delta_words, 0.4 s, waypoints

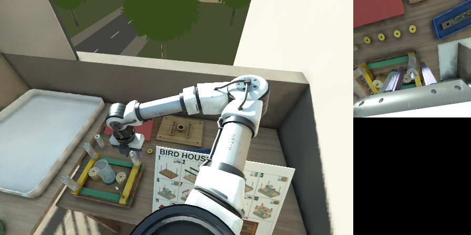R -175 582 340, 0 100 0, 98 0 -18, 44. Base. Camera 717, 0 73 68, 100 0 0

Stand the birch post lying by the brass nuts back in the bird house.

R left 15 up 96 away 9 B500500500
